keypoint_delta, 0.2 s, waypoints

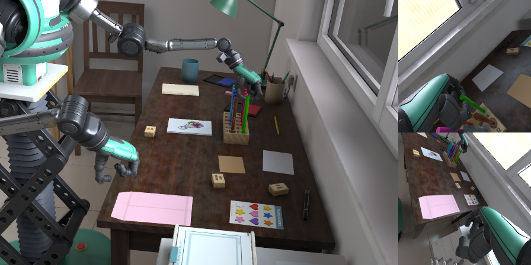R -144 580 888, 0 100 0, 80 0 60, 14, tips 18 26 107, 17 67 108, 7 44 74, -10 40 66, -21 39 60. L 225 615 1514, 4 100 -9, -95 7 32, 2, tips 18 -34 106, 19 -57 108, 7 -45 62, -10 -42 56, -22 -42 51. Base. Camera 780, 3 44 90, 100 -8 0

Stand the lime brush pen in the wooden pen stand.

R500500500496500498503500503t500500500i500500500m500500500l500500500 L500505500505500498496501501t501491496i502510495m500500500r500500500l501501500 B500500500
